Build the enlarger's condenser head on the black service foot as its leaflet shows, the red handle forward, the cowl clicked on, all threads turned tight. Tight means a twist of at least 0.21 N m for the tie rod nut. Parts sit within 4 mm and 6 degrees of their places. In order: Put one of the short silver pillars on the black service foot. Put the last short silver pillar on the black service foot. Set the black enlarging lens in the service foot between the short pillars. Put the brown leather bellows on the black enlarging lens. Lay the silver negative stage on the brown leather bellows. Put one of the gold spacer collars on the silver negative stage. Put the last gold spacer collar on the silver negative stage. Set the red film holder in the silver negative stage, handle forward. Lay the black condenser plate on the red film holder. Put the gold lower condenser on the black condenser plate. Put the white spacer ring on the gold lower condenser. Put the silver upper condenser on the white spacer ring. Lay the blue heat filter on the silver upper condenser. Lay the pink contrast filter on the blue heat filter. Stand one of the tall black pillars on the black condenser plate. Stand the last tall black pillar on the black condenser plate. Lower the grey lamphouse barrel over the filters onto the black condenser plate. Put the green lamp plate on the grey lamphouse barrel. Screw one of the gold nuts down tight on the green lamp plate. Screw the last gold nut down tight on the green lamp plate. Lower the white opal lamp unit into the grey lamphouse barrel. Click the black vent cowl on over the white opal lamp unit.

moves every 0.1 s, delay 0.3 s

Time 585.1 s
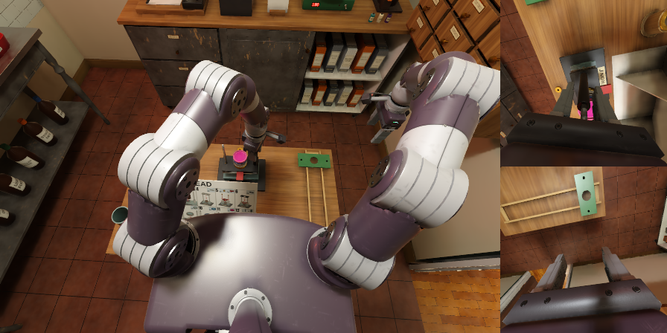C562 R605655366500600500506500600067e577559315 L503683359500600500458500409036e484568324 E503563

L499486499
L498472499500501500500
L496460499
L491454500500501500500
L483454503500502500500
L474460506499502500500
L463473509499502500500
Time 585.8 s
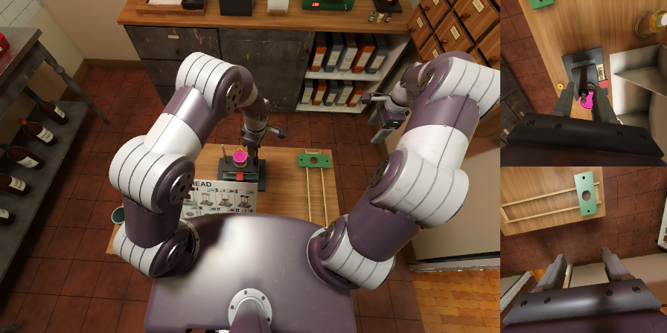C562 R605655366500600500506500600067e577559315 L502670359500600501457501410036e480557318 E503563

L454486510500502501500
L451499511500502501500
L451509511499502501500
L452515511500502501500
L453518511501502501500
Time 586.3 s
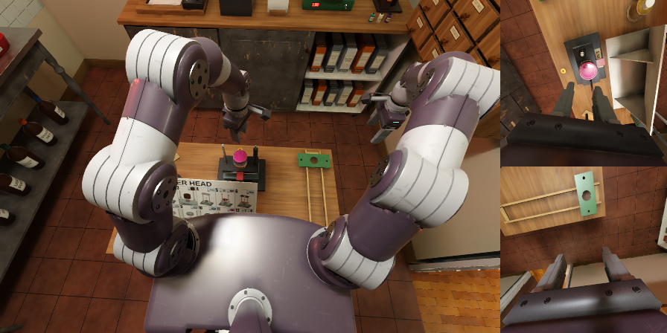C562 R605655366500600500506500600067e577559316 L486655363500600501454501411036e470549315 E503563

L452518511500502501500
L452518511500502501500
L452519510501502500500
L453519510501502500500
L452518511500502501500
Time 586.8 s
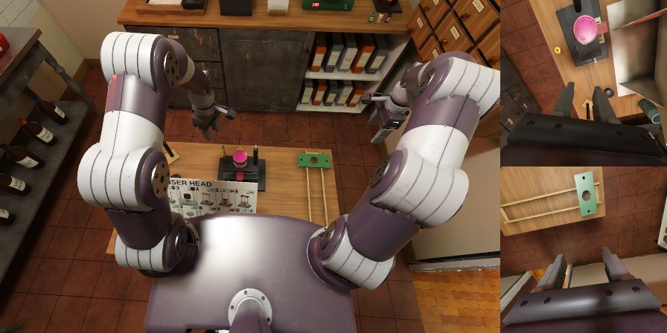C562 R605655366500600500506500600067e577559315 L458664370500600499450500413036e455555324 E503563

L453518511500502501500
L453518511501503501500
L453519510
L454521510501502501500
L455522511501502501500
